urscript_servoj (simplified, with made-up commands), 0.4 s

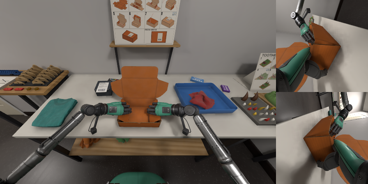R joints 5 25 -11 110 63 -60 -94, 475 -119 30, 62 14 -77, -8 99 11, 56, tips 15 27 124, 21 102 125, 3 94 125, -13 83 121, -28 68 109. L joints 13 39 -26 109 68 -47 -86, 479 104 30, 62 -14 -77, 10 99 -10, 58, tips 15 -25 125, 21 -104 125, 4 -93 125, -13 -82 121, -28 -68 109. Torso joints 276. Base. Head 0 38. Camera 121 0 535, 73 0 -69, 0 -100 0
right: servoj([0.0908, 0.4444, -0.1970, 1.9167, 1.1011, -1.0426, -1.6380])
right: rq_move(107)
right: set_thumb([0.015, 0.027, 0.124])
right: set_index([0.021, 0.102, 0.125])
right: set_middle([0.003, 0.094, 0.125])
right: set_ring([-0.013, 0.083, 0.121])
right: set_little([-0.028, 0.068, 0.109])
left: servoj([0.2271, 0.6763, -0.4569, 1.9021, 1.1949, -0.8194, -1.5012])
left: rq_move(100)
left: set_thumb([0.015, -0.025, 0.125])
left: set_index([0.021, -0.104, 0.125])
left: set_middle([0.004, -0.093, 0.125])
left: set_ring([-0.013, -0.082, 0.121])
left: set_little([-0.028, -0.068, 0.109])
set_torso([0.276])
set_base([0.000, 0.000, 0.0000])
set_head([0.0003, 0.6668])

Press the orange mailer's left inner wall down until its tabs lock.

right: servoj([0.0953, 0.4398, -0.2084, 1.9001, 1.0531, -1.0313, -1.6199])
right: rq_move(196)
right: set_thumb([0.018, 0.054, 0.113])
right: set_index([0.020, 0.083, 0.128])
right: set_middle([0.005, 0.084, 0.125])
right: set_ring([-0.012, 0.092, 0.121])
right: set_little([-0.027, 0.093, 0.107])
left: servoj([0.2285, 0.6694, -0.4659, 1.8837, 1.1455, -0.8127, -1.4799])
left: rq_move(173)
left: set_thumb([0.017, -0.048, 0.117])
left: set_index([0.020, -0.086, 0.128])
left: set_middle([0.004, -0.085, 0.125])
left: set_ring([-0.012, -0.091, 0.121])
left: set_little([-0.028, -0.093, 0.108])
set_torso([0.275])
set_base([0.000, 0.000, -0.0001])
set_head([0.0008, 0.6649])
